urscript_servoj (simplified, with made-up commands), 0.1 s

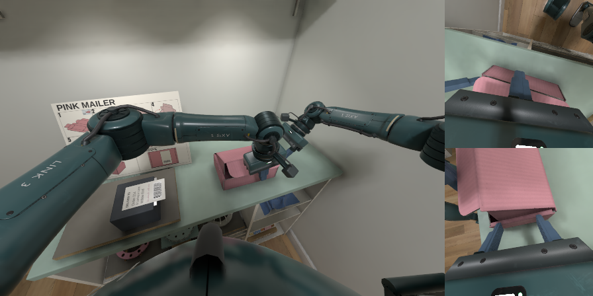R joints 87 47 -105 68 -45 72 -94, 521 -238 71, -14 60 -79, 98 22 0, 70. L joints 87 -7 -94 81 -96 77 103, 399 -159 92, 7 -16 -99, -24 96 -17, 0. Torso joints 360. Base. Camera 110 -5 494, 73 -5 -68, -7 -100 0
right: servoj([1.5223, 0.8274, -1.8383, 1.1892, -0.7900, 1.2620, -1.6462])
right: rq_move(93)
left: servoj([1.5242, -0.1227, -1.6468, 1.4097, -1.6737, 1.3360, 1.7916])
left: rq_move(255)
set_torso([0.360])
set_base([0.000, 0.000, 0.0000])

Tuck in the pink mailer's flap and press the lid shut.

right: servoj([1.5125, 0.8272, -1.8458, 1.1989, -0.8041, 1.2405, -1.6502])
left: servoj([1.5142, -0.1192, -1.6516, 1.3626, -1.6770, 1.3242, 1.7445])
left: rq_move(248)
